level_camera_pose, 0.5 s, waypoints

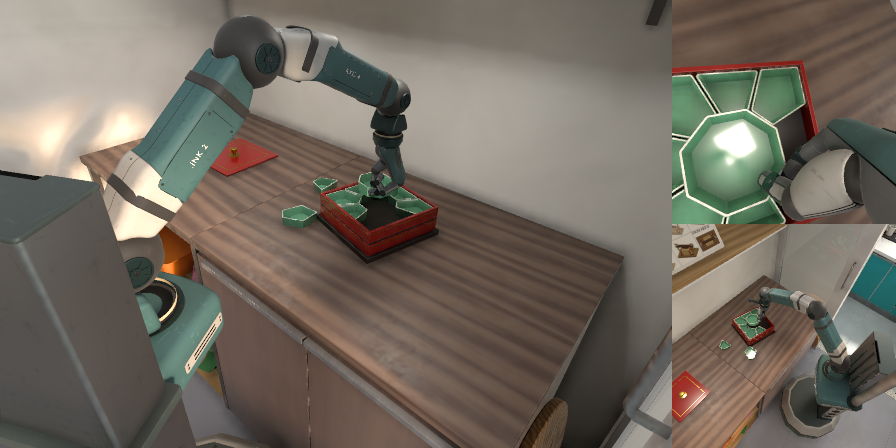R 89 505 899, -58 79 20, 74 61 -29, 0, tips 33 52 118, 20 51 122, 5 40 64. Base. Camera 640, 1 56 83, 100 -1 0
R522626475442579520574561471000t500500500i500500500m500500500 B500500500

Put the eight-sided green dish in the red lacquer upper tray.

R524631473443579522573561469000t493511495i500494497
